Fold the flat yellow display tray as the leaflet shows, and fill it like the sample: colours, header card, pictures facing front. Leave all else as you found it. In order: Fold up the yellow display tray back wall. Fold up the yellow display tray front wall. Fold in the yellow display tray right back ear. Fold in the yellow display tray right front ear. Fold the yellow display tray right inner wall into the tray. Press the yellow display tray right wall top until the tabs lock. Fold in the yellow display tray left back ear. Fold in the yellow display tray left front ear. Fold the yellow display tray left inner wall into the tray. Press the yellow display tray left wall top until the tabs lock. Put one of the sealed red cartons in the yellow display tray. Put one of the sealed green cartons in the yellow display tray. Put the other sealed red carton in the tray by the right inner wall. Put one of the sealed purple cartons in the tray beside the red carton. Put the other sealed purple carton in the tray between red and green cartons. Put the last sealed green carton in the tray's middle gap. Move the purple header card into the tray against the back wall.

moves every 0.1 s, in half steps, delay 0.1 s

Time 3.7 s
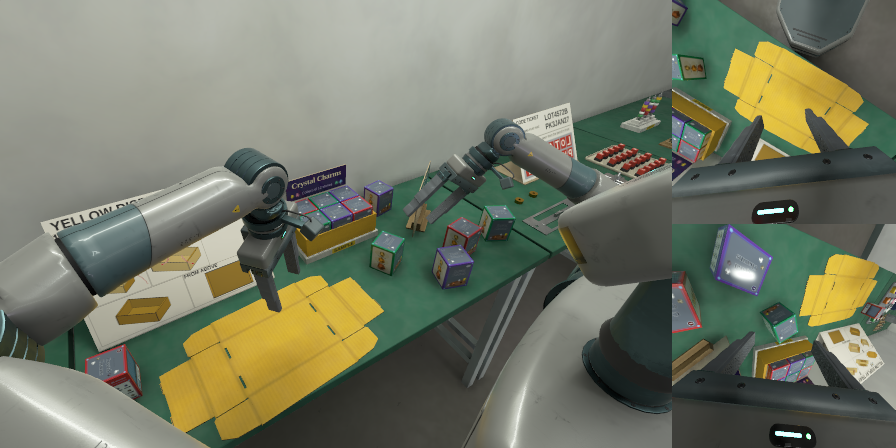C537 R550634433439579494431444454106e666617419 L474628367505599515470515406078e420566289

R455502465483524490500e416544542 L502520497504486500500
R449502464482526487496e390566548 L498522495504484500490
R432504454480532482500e351570556 L497530494507480499500e494510490
R416506446476540477500e319558561 L498538492508474498500
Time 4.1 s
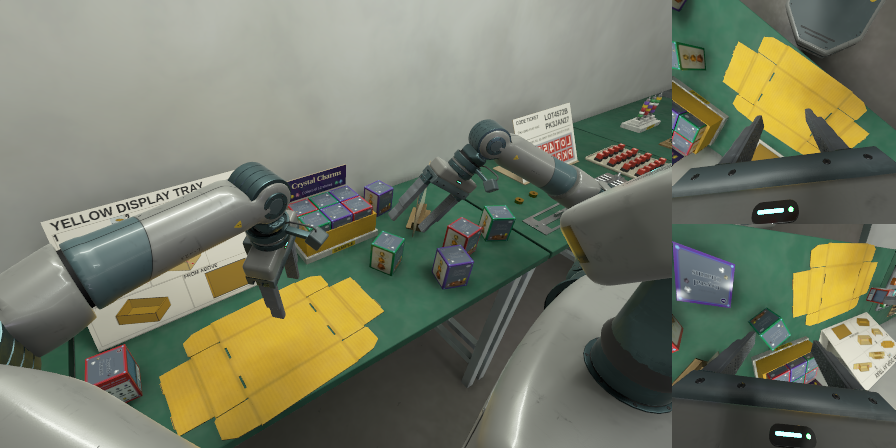C537 R543635427443582494422444471102e654620426 L475632367504598518479518404070e419568289

R398508437475546472497 L496546491510470499489
R384512430473554466500 L497552489512466500500
R370516424472560464497e268490541 L497558489513462501489
R361520421473566462500e278450531 L496560491515458502500
